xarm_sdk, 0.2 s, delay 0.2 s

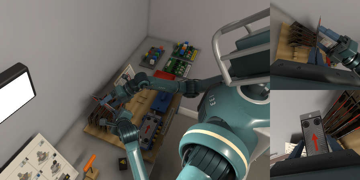R 549 114 195, 52 58 -63, -13 -67 -73, 76. L 476 141 204, 73 -49 -48, -5 -73 68, 3. Base. Camera 69 565 946, 41 -57 -71, -80 -60 2
right.set_servo_cartesian([548.9, 114.1, 195.5, -130.8, -16.2, -28.8])
right.set_gripper_position(590)
left.set_servo_cartesian([475.9, 141.0, 204.4, 125.1, -34.0, 34.9])
left.set_gripper_position(24)
base.move(0.0, 0.0, 0.0)

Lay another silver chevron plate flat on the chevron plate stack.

right.set_servo_cartesian([548.5, 114.0, 196.0, -130.8, -16.2, -28.8])
right.set_gripper_position(512)
left.set_servo_cartesian([475.7, 141.0, 205.4, 125.0, -34.0, 34.9])
left.set_gripper_position(140)
base.move(-0.1, 0.1, 0.0)
